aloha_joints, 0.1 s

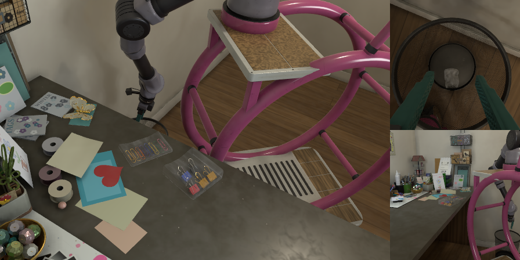R joints 17 117 -25 78 141 41 41, 525 -385 369, 21 -11 -97, -47 -88 0, 62. Camera 723 881 1498, -26 -69 -67, -96 27 10
[0.305, 2.048, -0.436, 1.368, 2.457, 0.708, 0.712, 0.77]

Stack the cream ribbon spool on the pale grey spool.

[0.305, 2.048, -0.436, 1.368, 2.457, 0.708, 0.711, 0.77]
